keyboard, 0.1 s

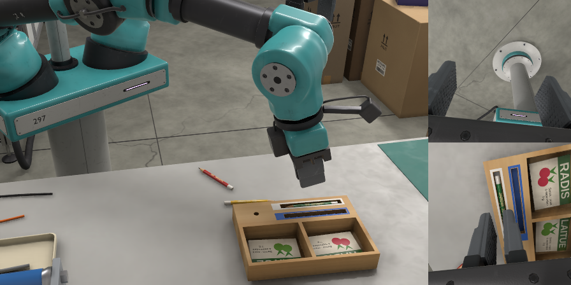R 150 452 637, 26 97 3, 13 0 -99, 12. L 210 349 1071, 0 100 0, -74 0 -67, 94. Camera 540, 0 53 85, 100 0 0

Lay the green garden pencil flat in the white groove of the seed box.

R> a3 r20 w2 z25
